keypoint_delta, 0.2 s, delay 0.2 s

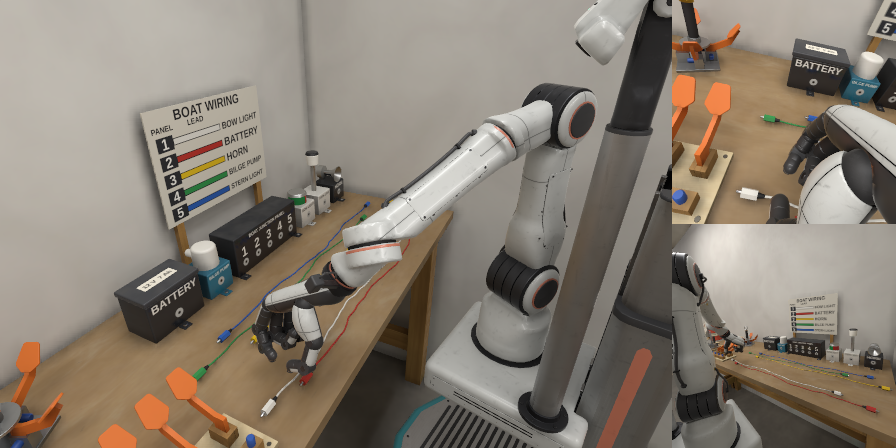R -115 568 536, -18 92 -35, -78 8 62, 15, tips 24 41 155, 25 92 156, 9 62 106, -14 57 94, -30 56 85. Base. Camera 1459, -1 46 89, 100 3 0

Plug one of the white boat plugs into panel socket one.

R483541462504498494497499499t500500500i500500500m500500500r500500500l500500500 B500500500
